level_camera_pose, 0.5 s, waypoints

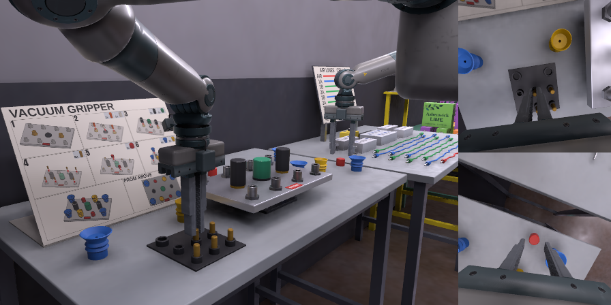R 410 286 1345, 0 100 0, 86 0 -50, 52. L -68 300 693, 0 100 0, 68 0 74, 10. Base. Camera 340, 0 21 98, 100 0 0
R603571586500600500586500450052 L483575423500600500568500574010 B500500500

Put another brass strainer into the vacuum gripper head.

L486566426500600500568500574000
